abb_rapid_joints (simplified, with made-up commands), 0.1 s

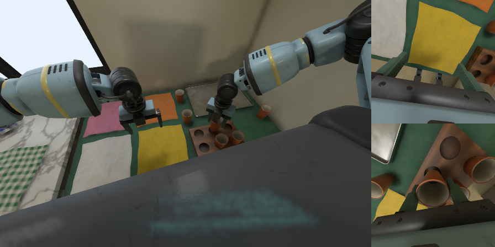R joints -52 139 36 112 97 -50 107, 414 -269 119, -1 0 -100, -73 -68 1, 59. L joints 107 21 -101 101 -88 80 -100, 429 52 189, 0 0 -100, 0 -100 0, 110. Torso joints 494. Base. Camera 115 -21 608, 56 -17 -81, -29 -96 0
T_ROB_R: MoveAbsJ [-51.6,139.1,35.7,112.3,96.6,-49.9,106.6], v10, fine, tool0;
T_ROB_R: g_MoveTo 59.4;
T_ROB_L: MoveAbsJ [107.1,21.0,-101.2,101.1,-88.4,79.7,-100.3], v10, fine, tool0;
T_ROB_L: g_MoveTo 110.0;
Set_torso [493.7];
Set_base [0.0,0.0,0.0];

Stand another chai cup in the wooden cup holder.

T_ROB_R: MoveAbsJ [-52.5,139.4,35.5,111.9,95.9,-49.0,106.9], v80, fine, tool0;
T_ROB_R: g_MoveTo 56.6;
T_ROB_L: MoveAbsJ [107.1,21.0,-101.1,101.2,-88.4,79.7,-100.2], v10, fine, tool0;
